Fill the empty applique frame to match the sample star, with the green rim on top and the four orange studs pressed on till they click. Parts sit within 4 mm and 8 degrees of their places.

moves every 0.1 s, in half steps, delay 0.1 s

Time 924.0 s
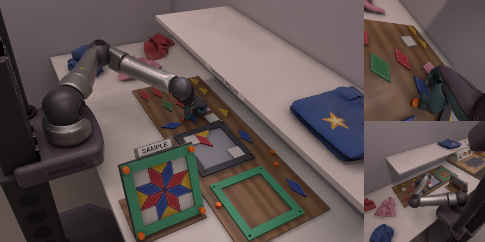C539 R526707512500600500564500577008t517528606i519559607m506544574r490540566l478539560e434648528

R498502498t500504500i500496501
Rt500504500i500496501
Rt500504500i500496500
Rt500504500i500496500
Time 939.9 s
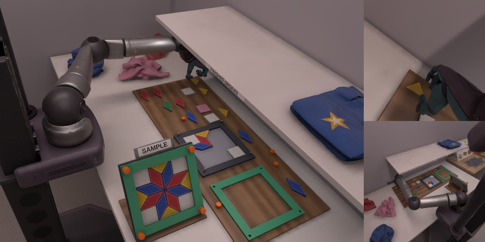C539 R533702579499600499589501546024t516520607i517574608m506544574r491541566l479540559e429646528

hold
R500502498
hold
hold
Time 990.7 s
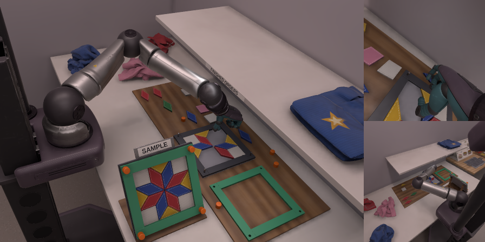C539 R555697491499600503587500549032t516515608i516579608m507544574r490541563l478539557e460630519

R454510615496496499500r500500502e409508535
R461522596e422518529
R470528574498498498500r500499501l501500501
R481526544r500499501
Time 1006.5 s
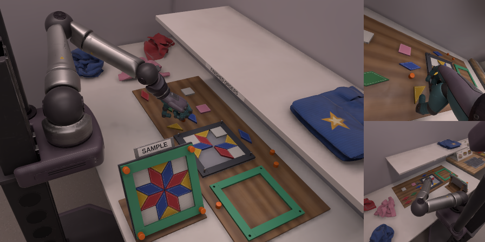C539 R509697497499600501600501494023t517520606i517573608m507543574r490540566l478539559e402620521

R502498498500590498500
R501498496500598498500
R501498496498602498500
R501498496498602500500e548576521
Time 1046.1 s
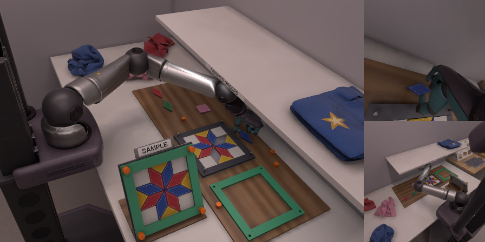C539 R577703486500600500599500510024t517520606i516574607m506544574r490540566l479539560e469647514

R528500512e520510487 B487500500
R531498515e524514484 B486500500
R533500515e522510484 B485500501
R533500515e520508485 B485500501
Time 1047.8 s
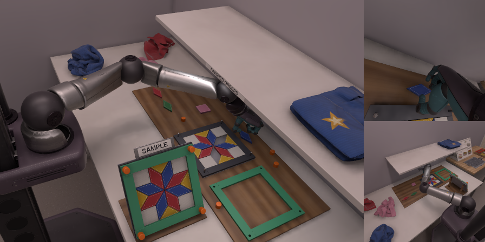C539 R578703486500600500599500510024t517520606i516574607m506544574r490540566l479539560e465651503

Re502570488
Re504556487
hold
hold
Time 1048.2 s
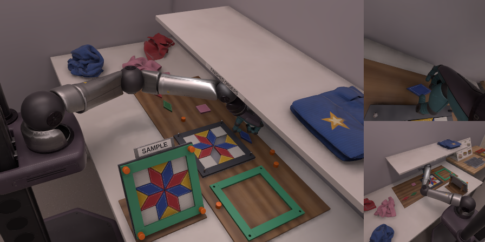C539 R578703486500600500599500510024t517520606i516574607m506544574r490540566l479539560e465661501

hold
hold
R499494496t499495502i499505501
R500488498
R500478498t499496501
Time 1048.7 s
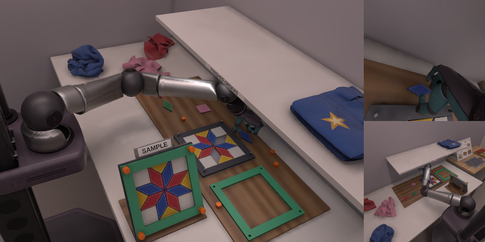C539 R578703486500600500599500510025t517519607i516575608m506544574r490540566l479539560e465661501

R500472498t499497502i499504503
R500476498t500494510i499511516
R502484498501500496500t500490515i500509515
R506494497501500492500e496512501
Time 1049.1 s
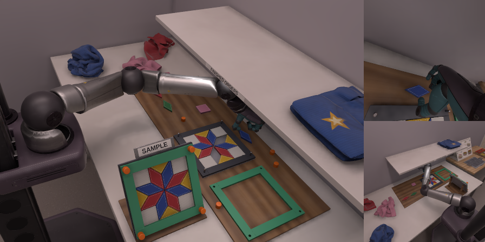C539 R578699486500600500599500510039t516511614i514587620m506544574r490540566l479539560e466658501

R510498496502500486500i501500502
R512500496501500484500
R512498496503500481500t500499500
R510500496502500486500
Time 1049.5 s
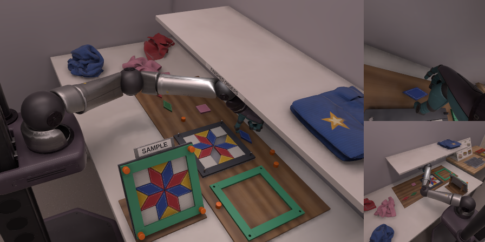C539 R580698486508600501599492510046t516505623i515589624m506544574r490540566l479539560e464661502

R506502497502500489500
R503510495
R501518496
R500522498
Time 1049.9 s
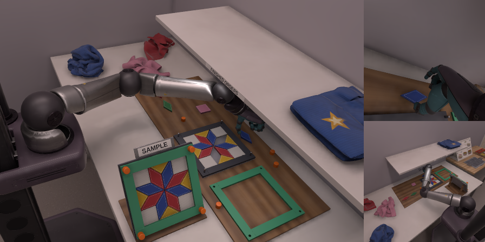C539 R581699486514599502599486510047t516504623i515589624m506544574r490540566l479539560e463662502

R500520498
R500512500
R502506500
R508500501
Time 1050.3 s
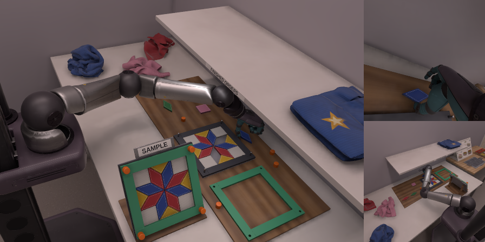C539 R582703486514599502599486510047t516504623i515589624m506544574r490540566l479539560e463664502

R516500501e514504488
R525498502
R527500504
R523498504
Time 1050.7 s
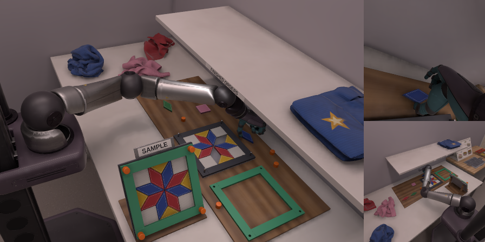C539 R585703487514599502599486510047t516504623i515589624m506544574r490540566l479539560e466664500

hold
R504496499
R498494498
R495484497
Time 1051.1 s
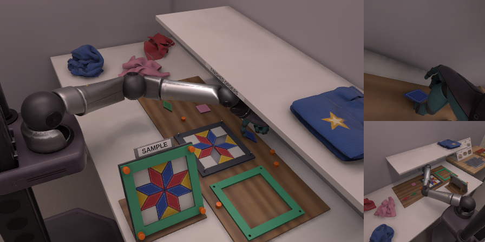C539 R587703487514599502599486510047t516504623i515589624m506544574r490540566l479539560e467663499

R496476499t500502499i500497495
R498474498t501509492i501489483
R498480498t500512484i500489484
R498490498498500502500t500511485i501491489
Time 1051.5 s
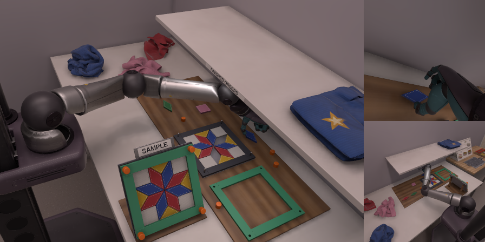C539 R587700487514599502599486510037t516510619i516580614m506544574r490540566l479539560e467661500

R495498497499500504500t500507491i500497497
R491506497499500508500t500502497i500497499
R489510498500500510500t500501500i500499500
R488512498500500512500t500503499i500497499m500500498r500501498l500501498e509502492
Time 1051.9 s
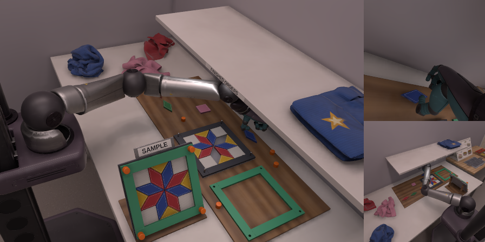C539 R586700487511599501599489510025t516519607i516574607m506544574r490540566l479539560e468660499

R488514498498500514500t500501500i500499500m500500501r499500500l500501500e509502490
R489512498498500512500t500503499i500497499m500500499r500500499l501501499e511502490
R489512498498500512500t501500500i500501501m500500501r500500501l501500501
R492508499499500508500r500500501
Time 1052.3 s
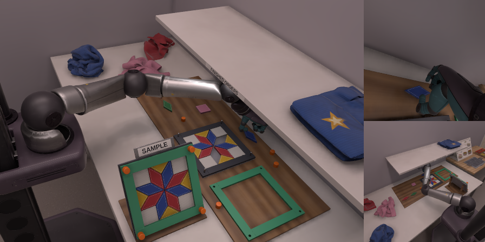C539 R584702487504600500599496510023t516520606i517572607m506544574r490540565l478540559e469660498

hold
R498500498t500499500
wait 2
R500498498500496500500
R500498498500490500500
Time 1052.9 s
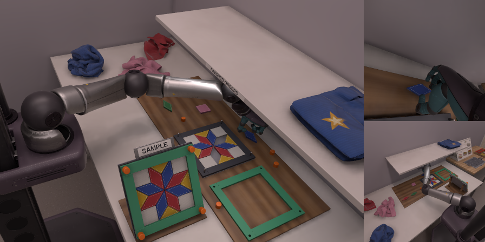C539 R583703487500600500599500510024t517520606i517574608m506544574r490540566l479539559e469660498

R500498498500476500500
R498498498500466500500
R500498498500458500500e525490480
R500498498500454500500
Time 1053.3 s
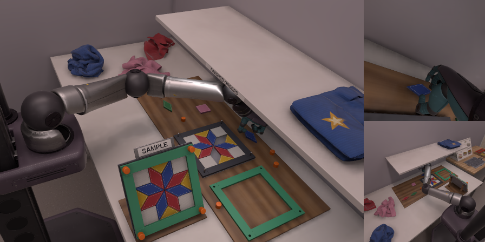C539 R583703487500600500597500524024t517520606i517574608m506544574r490540566l479539559e471658496

R500500498500452500500
R500498498502452500500
R498498498502452500500e533492466
R498498498502452500500
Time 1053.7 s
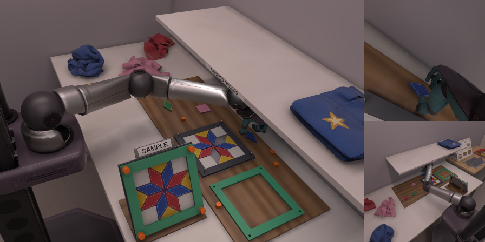C539 R583703487500600500588500547024t517520606i517574608m506544574r490540566l479539559e475657493

R498498498500452500500
R500498498500454500500
R500498498500464500500
R500498498500476502500
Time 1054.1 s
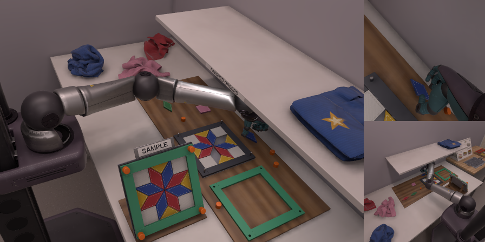C539 R583703487500600500569500572024t517520606i517574608m506544574r490540566l479539559e481654485

hold
hold
hold
hold
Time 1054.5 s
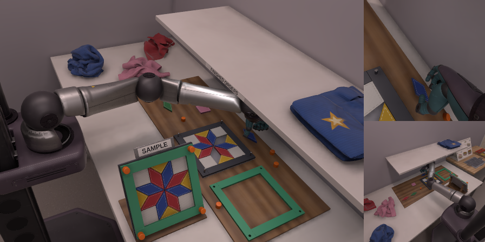C539 R583703487499600500563501577024t517520606i517574608m506544574r490540566l479539559e483654484

R498502498502500498500
R497506496
R498516498e502516498
R498524498
R498524498500502500500
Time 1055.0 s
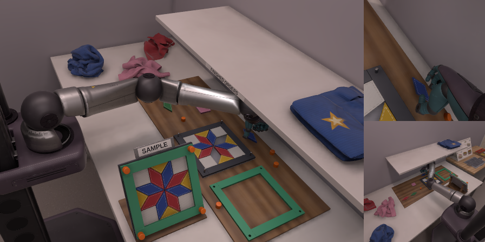C539 R583705487500600500563500577024t517520606i517574608m506544574r490540566l479539559e482656484

R500516498
hold
R498502498
R498500498
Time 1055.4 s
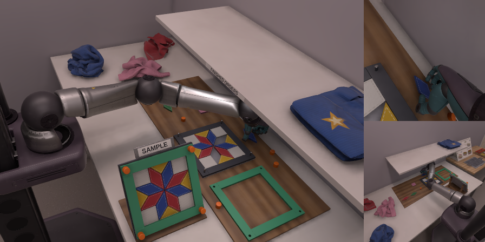C539 R583708487500600500564500577024t517520606i517574608m506544574r490540566l479539559e482657484

Rt500504500i500495500
hold
Ri501495500
Rt500503500i501495500
Rt500501500i501495500
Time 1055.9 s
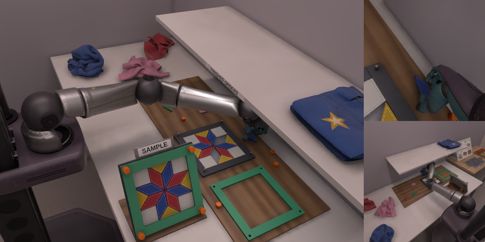C539 R583708487500600500564500577018t517523606i517569608m506544574r490540566l479539559e482657484

Rt500500499i500498499
Rt500503499i500497498m500500497r500500497l500500498
hold
Rt500504499i501495498m500500497r500500497l500500497
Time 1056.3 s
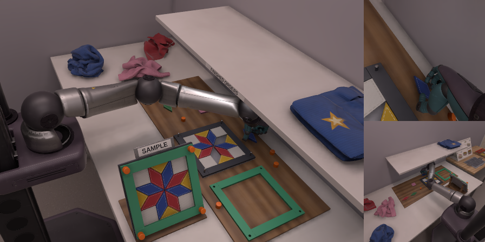C539 R583708487500600500564500577018t517523606i517568608m506544573r490540566l479539559e482657484

R498494498m500500497r500500497
R498486498m500500497r500500497l501501498
R495466497m500500497r500500497l501501498
R488450490500502500500
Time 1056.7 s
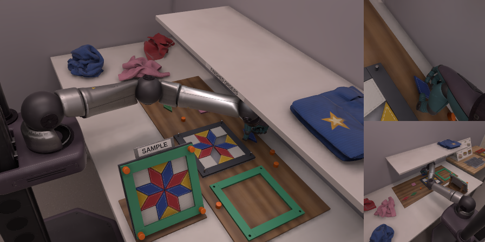C539 R583707487500600500564500577017t517524607i517568608m506544569r490540561l479540556e482656484

R469446475500510500500m500500497r500501498l500500498e484484527
R448454456500516502500e466494542
R425468437502524502500e454506554
R408484424502528502500m500501499r500501498l500501498e450512555
